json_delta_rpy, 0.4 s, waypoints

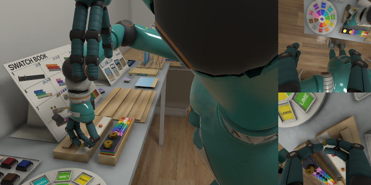R 485 83 45, 0 0 -100, 85 -53 0, 3, tips 0 -12 130, 12 12 132, -12 6 129. L 375 250 346, 0 0 -100, 0 -100 0, 126, tips 0 75 145, 12 -74 147, -12 -74 147. Base. Camera 266 624 431, 9 -93 -36, -99 -10 0

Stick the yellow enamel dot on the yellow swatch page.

{"right": {"position": {"x": -24.5, "y": -40.3, "z": 17.4}, "rotation": {"roll": 0.0, "pitch": 0.0, "yaw": 0.1}, "grip": 0.00, "thumb": {"thumb_x": 0.0, "thumb_y": 3.7, "thumb_z": -1.9}, "index": {"index_x": 0.0, "index_y": -5.3, "index_z": -2.5}, "middle": {"middle_x": 0.0, "middle_y": -0.3, "middle_z": -0.2}}, "left": {"position": {"x": 0.0, "y": -0.1, "z": 0.0}, "rotation": {"roll": 0.1, "pitch": 0.1, "yaw": 0.0}}, "base": {"forward": -0.1, "left": -0.2, "turn_left": 0.0}}
